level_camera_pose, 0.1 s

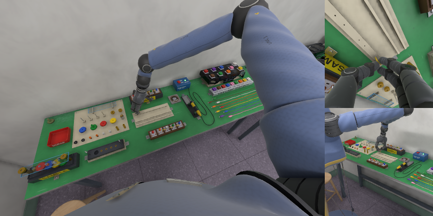R -178 676 504, -28 95 -11, -32 -20 -92, 0, tips 0 -9 176, 15 9 178, -15 6 178. Base. Head -5 52. Camera 726, 0 79 61, 100 0 0
R455669376472595489468480408000t500500500i500500500m500500500 B500500500 E500500

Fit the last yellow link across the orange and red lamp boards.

Rt500506498i500495498m500494498
